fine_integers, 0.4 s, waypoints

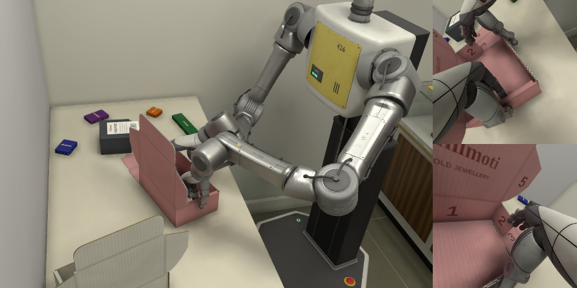R 601 -88 54, 17 -2 -99, 78 -61 15, 104, tips 7 -24 126, 25 126 127, 7 127 127, -11 126 123. L 605 98 58, -4 25 -97, -16 96 25, 0, tips 17 -41 131, 19 -62 131, 7 -47 75, -11 -44 67. Base. Camera 1067 1033 1037, -39 -72 -58, -90 43 7
60058,-8841,5392,27285,13389,2215,10370,718,-2354,12634,2525,12585,12683,734,12678,12734,-1112,12623,12298,60483,9768,5814,2493,-30824,-3902,0,1729,-4110,13094,1853,-6186,13125,699,-4715,7539,-1097,-4409,6676,0,0,0

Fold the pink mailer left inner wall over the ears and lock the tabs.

60087,-8879,5172,27369,13487,2132,10370,711,-2301,12625,2476,12661,12647,704,12337,12843,-1115,12620,12302,60421,10069,4404,2334,-30702,-5227,0,1876,-6774,11994,2062,-4626,12579,705,-4773,7093,-1098,-4527,6363,-2,-9,-7
